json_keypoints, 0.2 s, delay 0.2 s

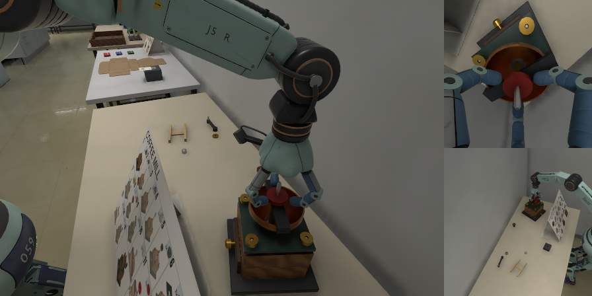R 596 -196 960, -1 1 -100, 99 11 0, 49, tips 0 -33 133, 28 16 133, -28 16 133. Base. Camera 378 -449 1303, 30 76 -57, 93 -37 -1
{"arm": {"points": [596.4, -196.9, 1080.1, 561.4, -199.9, 960.3, 630.1, -192.4, 960.0], "thumb": [0.0, -32.8, 133.1], "index": [27.9, 16.1, 133.0], "middle": [-28.2, 16.4, 133.0]}, "base": [0.0, 0.0, 0.000]}

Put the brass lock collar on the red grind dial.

{"arm": {"points": [605.0, -170.4, 1132.0, 573.3, -170.3, 1012.1, 635.8, -169.0, 1011.9], "thumb": [0.0, -29.4, 132.6], "index": [24.9, 14.1, 132.5], "middle": [-25.3, 14.4, 132.7]}, "base": [0.0, 0.2, 0.000]}
